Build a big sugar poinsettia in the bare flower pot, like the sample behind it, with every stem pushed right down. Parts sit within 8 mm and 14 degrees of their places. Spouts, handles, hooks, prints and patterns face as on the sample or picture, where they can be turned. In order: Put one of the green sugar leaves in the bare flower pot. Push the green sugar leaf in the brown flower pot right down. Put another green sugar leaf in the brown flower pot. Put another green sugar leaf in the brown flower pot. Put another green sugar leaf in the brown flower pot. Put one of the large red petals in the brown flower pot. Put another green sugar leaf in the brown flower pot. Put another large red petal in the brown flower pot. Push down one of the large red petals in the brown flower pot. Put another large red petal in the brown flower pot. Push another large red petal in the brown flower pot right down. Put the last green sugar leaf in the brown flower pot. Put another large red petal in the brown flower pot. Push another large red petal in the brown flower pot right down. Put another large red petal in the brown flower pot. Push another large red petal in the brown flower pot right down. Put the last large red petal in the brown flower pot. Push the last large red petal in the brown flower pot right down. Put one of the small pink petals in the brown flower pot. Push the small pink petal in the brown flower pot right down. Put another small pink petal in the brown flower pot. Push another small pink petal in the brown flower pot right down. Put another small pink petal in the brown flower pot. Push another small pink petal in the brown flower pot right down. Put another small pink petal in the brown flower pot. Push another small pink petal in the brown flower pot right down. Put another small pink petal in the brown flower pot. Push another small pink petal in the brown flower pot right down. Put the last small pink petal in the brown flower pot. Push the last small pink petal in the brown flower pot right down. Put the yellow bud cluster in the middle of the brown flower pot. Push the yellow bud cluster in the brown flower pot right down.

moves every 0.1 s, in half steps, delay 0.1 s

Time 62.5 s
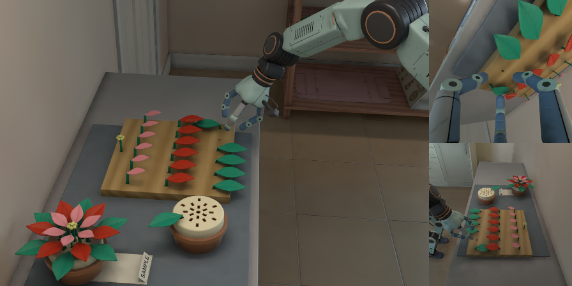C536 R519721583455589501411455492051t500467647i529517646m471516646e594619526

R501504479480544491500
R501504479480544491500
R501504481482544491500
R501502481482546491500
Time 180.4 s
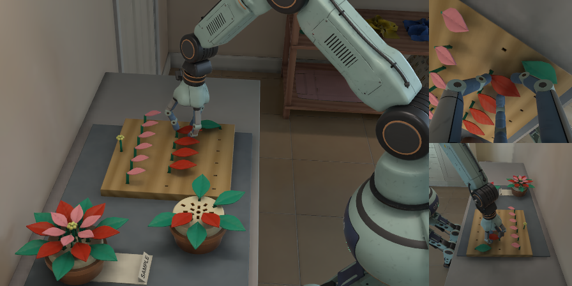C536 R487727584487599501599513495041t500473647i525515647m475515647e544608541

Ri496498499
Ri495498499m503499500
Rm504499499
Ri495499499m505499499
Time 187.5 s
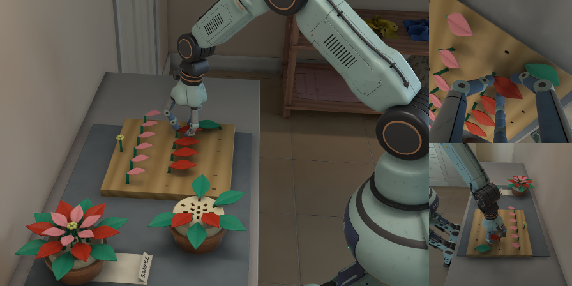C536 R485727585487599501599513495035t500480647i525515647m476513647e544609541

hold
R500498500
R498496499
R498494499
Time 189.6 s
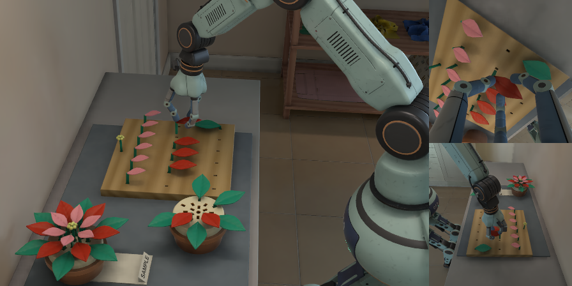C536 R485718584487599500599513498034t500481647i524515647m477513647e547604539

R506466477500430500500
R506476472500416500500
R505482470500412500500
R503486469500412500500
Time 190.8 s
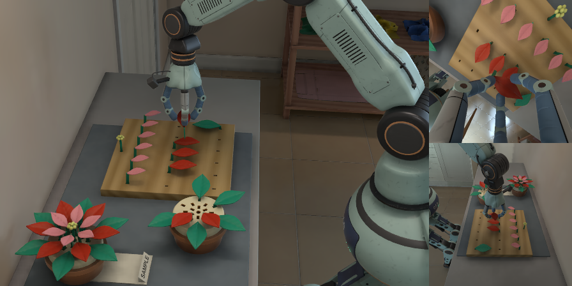C536 R487705563502599486481514597034t500481647i524515647m477513647e547599531

R496490447499414497500
R496490445501412498500
R499490444500414500500
R502492443498414499500
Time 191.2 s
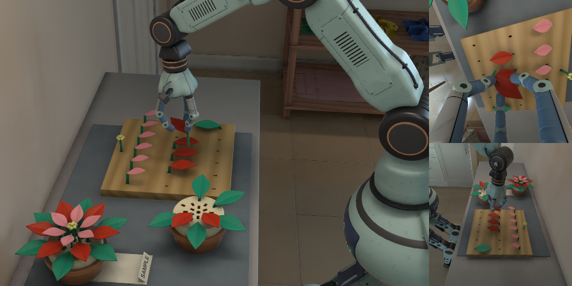C536 R486703552511599491426515565034t500481647i524515647m477513647e546598525

R504492442499414497500
R507490439499414497500
R509490440500414500500
R511490440500414500500
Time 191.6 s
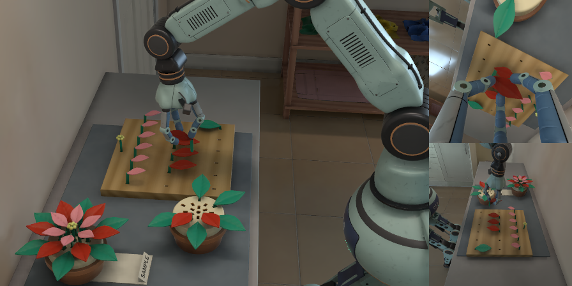C536 R487701539516599499401516507034t500481647i524515647m477513647e547594517

R514492439501416498500
R516492440501414498500
R519492441499414497500
R523494442498414499500
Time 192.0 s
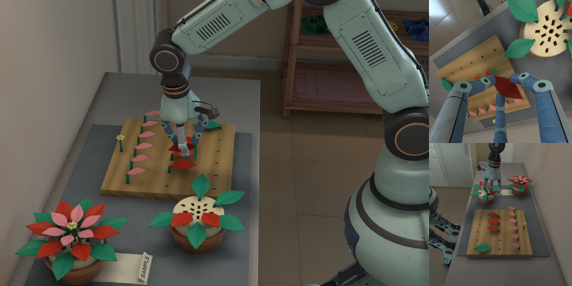C536 R490700527513599509418516446034t500481647i524515647m477513647e552589509

R524496445500414500500
R525498448500414500500
R527498450501414498500
R528500453501414498500
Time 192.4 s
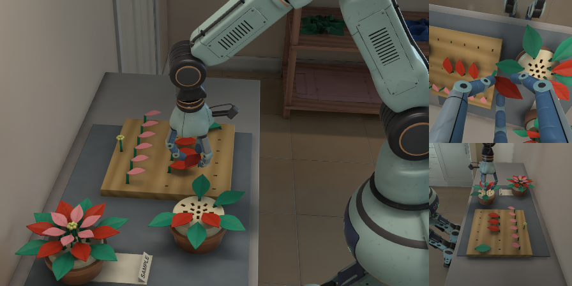C536 R496699515505599516468517407034t500481647i524515647m477513647e560584503

R527500455500414500500
R528500459500414500500
R529502462500414500500
R526504465500414500500
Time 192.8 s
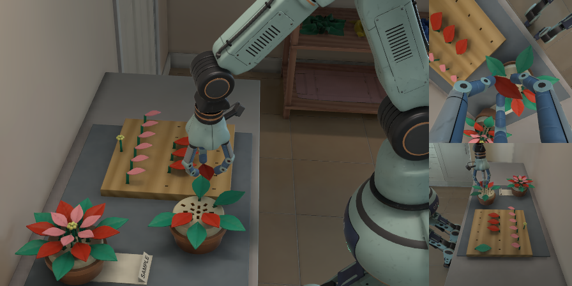C536 R502699505495598517531517407034t500481647i524515647m477513647e569579500

R523506466500414500500
R522510470500414500500
R521512471500414500500
R518514475499422502500
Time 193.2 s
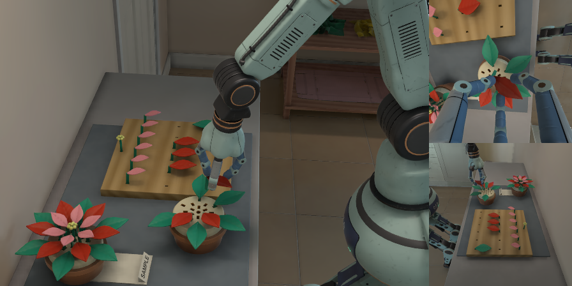C536 R507700498486598510581518445034t500481647i524515647m477513647e576577500

R513516481499434502500
R509518488500452500500
R505518491500470500500
R502512494500486500500
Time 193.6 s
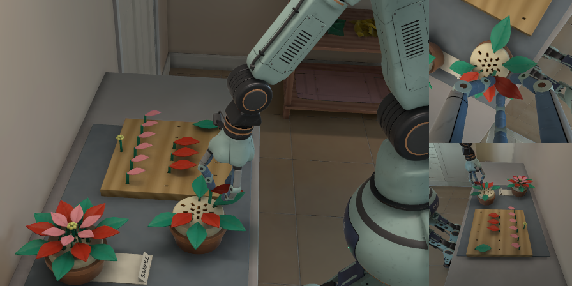C536 R510704493482598502598518490034t500481647i524515647m477513647e577576500

hold
R500500500500498500500
hold
hold
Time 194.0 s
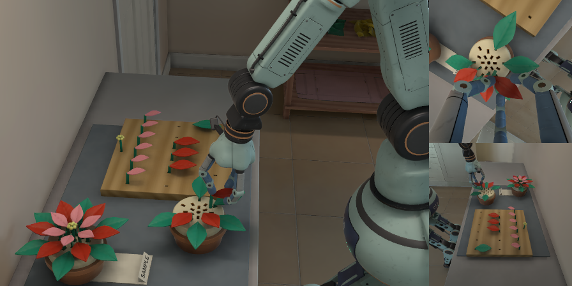C536 R510705493482598501598518497034t500481647i524515647m477513647e576577500

R503512503
R505522504501500498500
R503520503501498496500
R500512500
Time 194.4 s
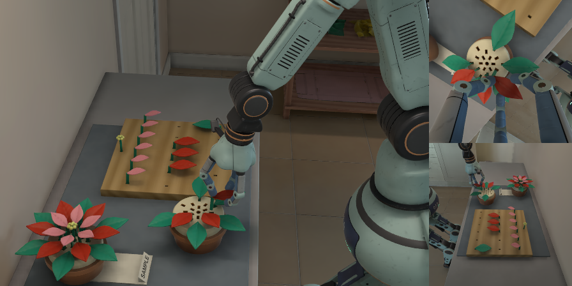C536 R511708493482598501598518497034t500481647i524515647m477513647e574577500

R498506499503498497500
R496502499505496493500
R494502498503494486500
R492504497501496481500
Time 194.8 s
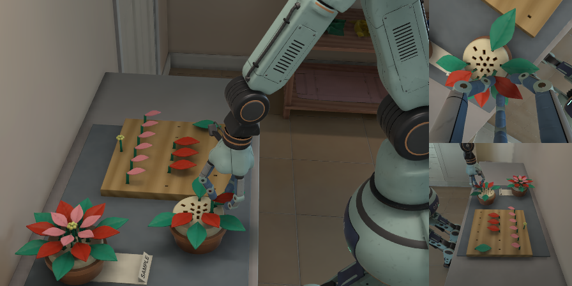C536 R510709493486599503599514500034t500481647i524515647m477513647e571579499

R496502499501498485500
hold
hold
hold
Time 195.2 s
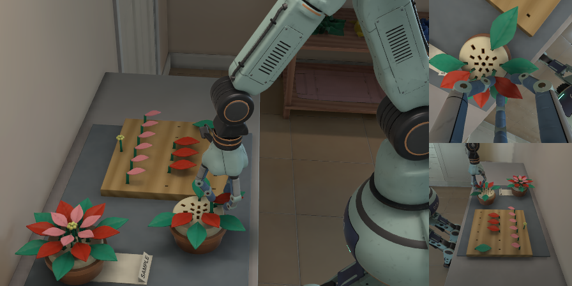C536 R510710493495600503600505502034t500481647i524515647m477514647e567580499

hold
R499504502500500494500
R497506501500500487500
R496506501499500485500
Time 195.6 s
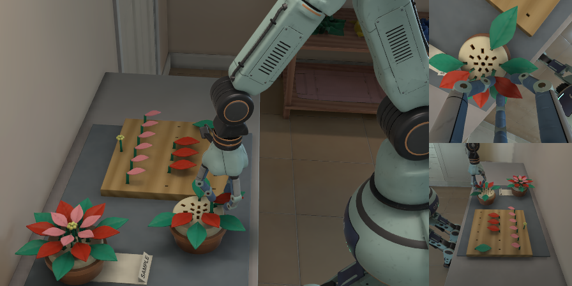C536 R510710493497600504600503502034t500481647i524515647m477514647e566581499

R496510501498502487500t500499500i499497499m501499500
R498512499500502489500
R500512500t500499500i499496499m501498499
R500510500499500496500i497496499
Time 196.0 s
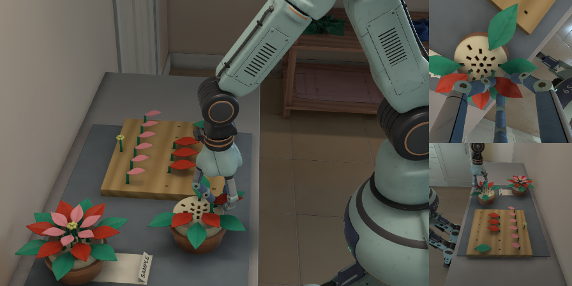C536 R509711493506600503600494501034t500482646i525514647m476514647e562583499

Rm503499499
Ri495499499m504499499
R502508501
R502508501499502496500t500498501i497502499m503499499
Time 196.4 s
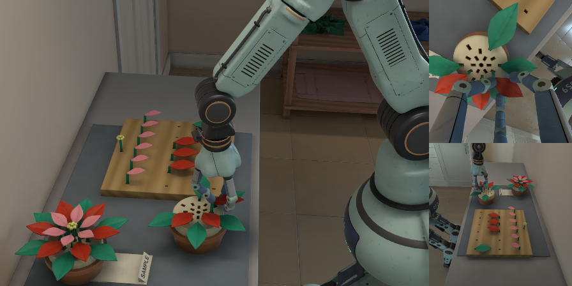C536 R509711493507600503600493501033t500484645i525512647m475514647e561583499

R496508501499506485500i496503499m504499499
R491510501498508476500m506499498
R497512501500502489500i495502498m507499498
R506512500502496507500i494500498
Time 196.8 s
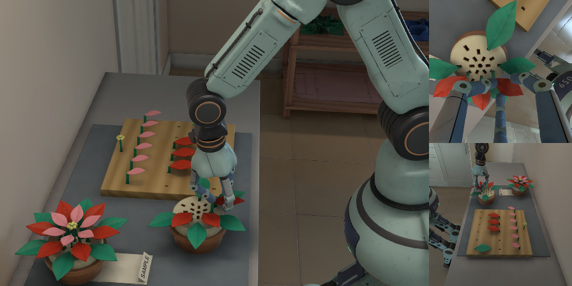C536 R508711493516599502599484498030t500486643i524515647m476513647e557586498

R504508499499500502500i495498498
R496508501498504489500
R497510501499502496500i501498501m497500501
R504510499501496509500i502497501m494500502
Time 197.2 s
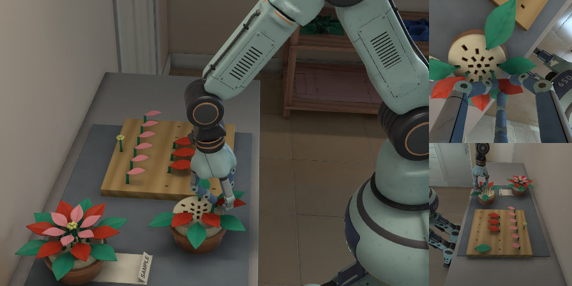C536 R509712493517599502599483498026t500488642i522514646m480513646e556586498

R502508501501500503500i502496501m493499502
R496508501500504489500i501497501m496500501
R496508501498502493500t500494503i499500500m501500500
R502508501501498504500t500494503i499502500m503501499
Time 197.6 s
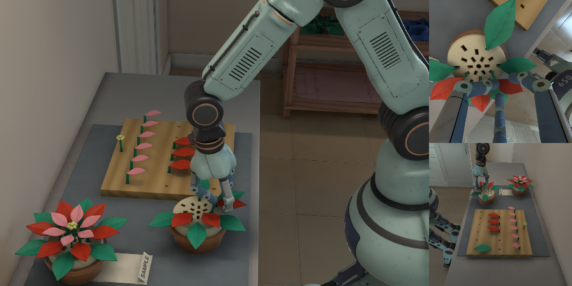C536 R509712493517598502598483497029t500489642i524511647m474513648e556587498

R504506499502498507500i499503499
Ri499505499
hold
Ri499504500m501500500
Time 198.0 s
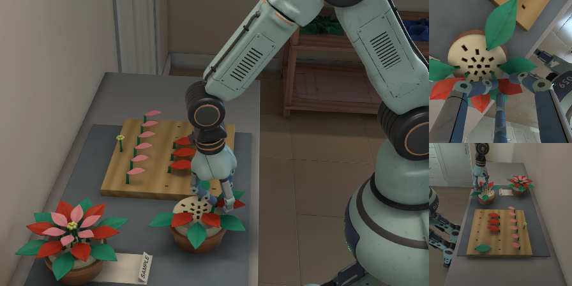C536 R509712493514599503599486498029t500487642i523513646m476513647e557586498

Rt500496502i499502500
R502498501t500499501i500499500
R502492501t500499500i501499500m499501500
R506492502498502506500t500498500i503500500m497502500
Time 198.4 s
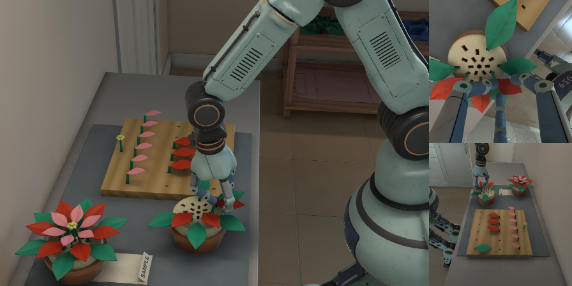C536 R509712493515599503599485498030t500487643i523515646m476513647e557586498

R512494502498502512500t500487501i506503500m493504500
R516498502499500515500t500485503i504502500m496502500
R515500499500500513500t500486503
R515502499500502513500t500492502
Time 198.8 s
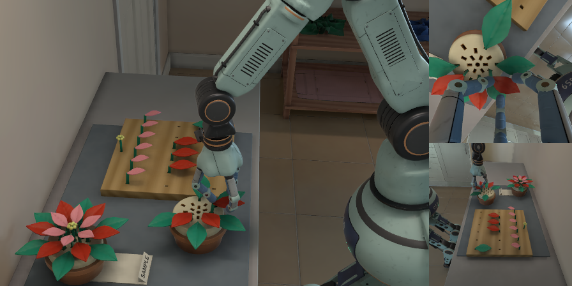C536 R511711493508600501600492498043t500476644i528516646m472516647e562583499

R515502499497502514500
R515502499497502514500
R515504501500502513500
R508502501499500508500t500499500
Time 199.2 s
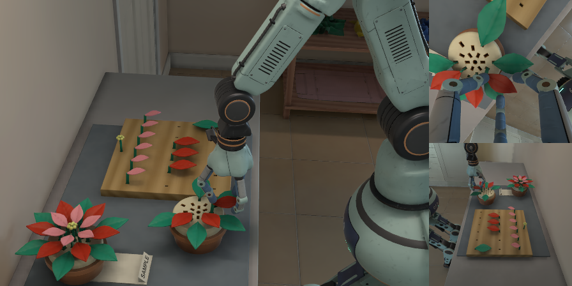C536 R514711493497600500600503497049t500469646i528517646m471516647e568580500

hold
R500500500500500500500
hold
hold
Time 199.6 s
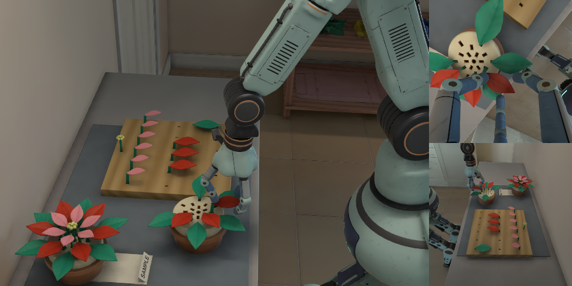C536 R515712493494600499600506496049t500468646i528517646m471516647e569579500

R496504499
R492506497
R492506499
R496506501t500500501
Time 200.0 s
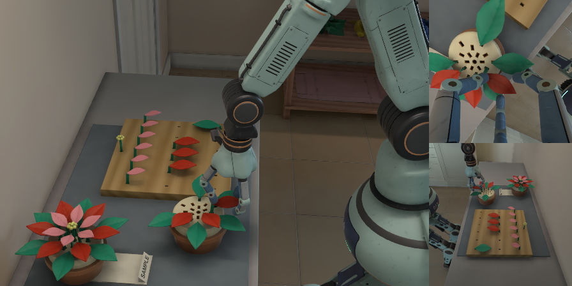C536 R514712493494600500600506496049t500468646i528517646m471516647e568580500

R496506501
R496508501t500499501
R496510501
R498512499
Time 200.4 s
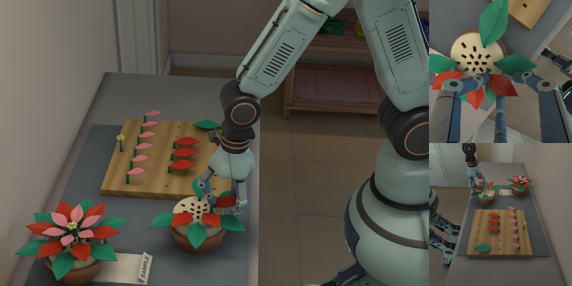C536 R513713493493600500600507496048t500469646i528517646m471516647e567580499

R500514500t500497501
R500514500
R502516501
R502518501
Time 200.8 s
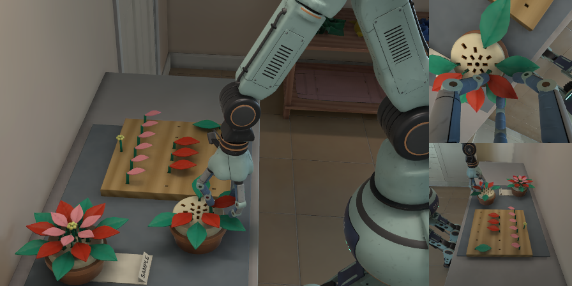C536 R512714493492600500600508496049t500469646i528517646m471516647e566581499

Rt500496502
hold
hold
Rt500495502
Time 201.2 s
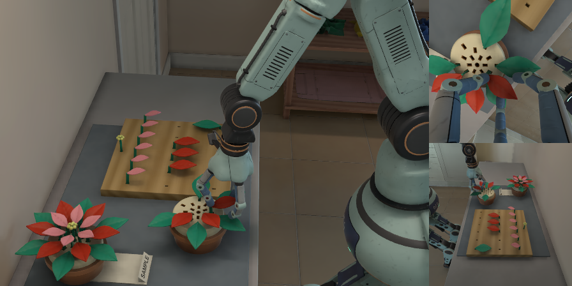C536 R512715493492600500600508496049t500469646i528517646m471516647e566581499

Rt500495503
R504512499
R506514500t500495503
Rt500495502
R504514499
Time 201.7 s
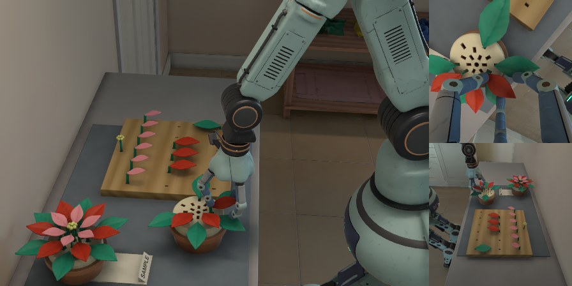C536 R513715493491600500600509496050t500468647i528517646m471516647e566581499

R504514501
R502514501
hold
Rt500498501
hold
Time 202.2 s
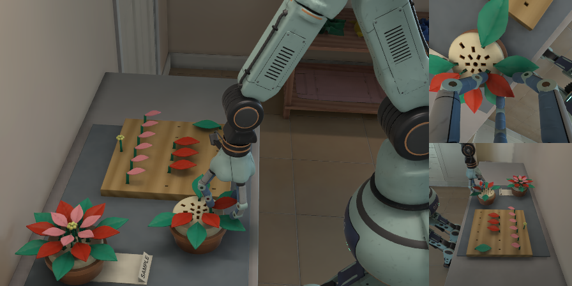C536 R513715493491600500600509496050t500466647i528516646m471516647e566581499

hold
R504512499t500499501
R506512500
Rm501500499
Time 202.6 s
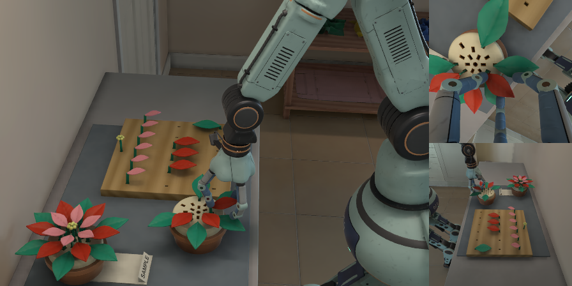C536 R513715493492600500600508496051t500466647i528516646m471516647e566581499

R506514500
R504514499t500501501
hold
Rt500503500
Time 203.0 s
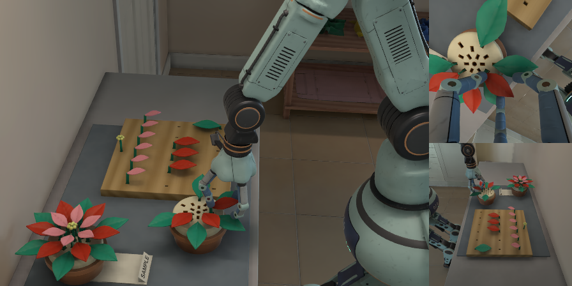C536 R514715493491600500600509496051t500464647i528516646m472516646e566581499

Rt500503500m499500501
Rt500504500
hold
hold
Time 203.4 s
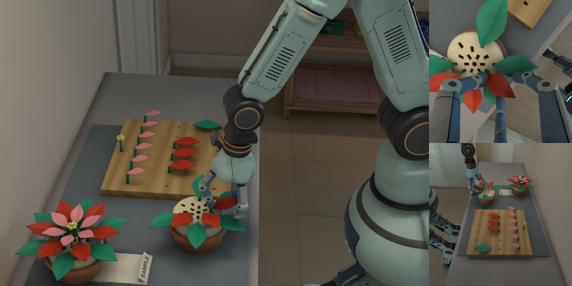C536 R513715493492600500600508496051t500465647i528517646m472516646e566581499

R502506501t500505499m500501500
R504500501i500499501
R504498501t500505499
R502494501
